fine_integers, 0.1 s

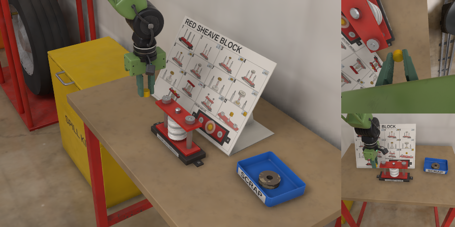R 848 21 140, 0 0 -100, -99 -13 0, 22. Base. Camera 520 -1070 857, 29 77 -57, 94 -34 1
84761,2114,14040,23644,-20681,-55,2238,0,0,0

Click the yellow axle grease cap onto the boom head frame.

87958,-1936,15140,23638,-20687,-16,0,-7,14,0
